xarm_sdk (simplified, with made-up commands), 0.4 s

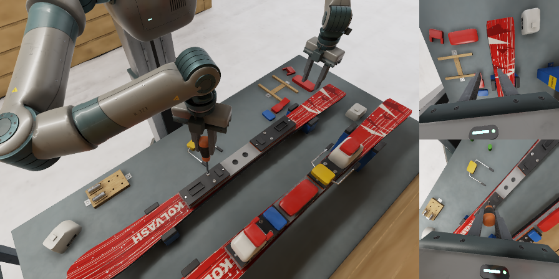R 531 -167 261, 0 0 -100, 84 54 0, 29. L 489 402 143, 0 0 -100, 100 0 0, 50. Base. Camera 833 -361 801, -48 33 -81, 62 78 -4
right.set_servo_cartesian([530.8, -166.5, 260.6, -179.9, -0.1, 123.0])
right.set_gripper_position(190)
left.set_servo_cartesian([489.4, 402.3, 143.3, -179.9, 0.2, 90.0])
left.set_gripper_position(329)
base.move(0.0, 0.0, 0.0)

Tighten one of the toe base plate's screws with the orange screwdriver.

right.set_servo_cartesian([531.5, -165.8, 264.8, -179.9, 0.0, 178.2])
right.set_gripper_position(0)
left.set_servo_cartesian([489.0, 402.5, 143.7, -179.9, 0.2, 90.0])
base.move(0.0, -0.1, 0.0)
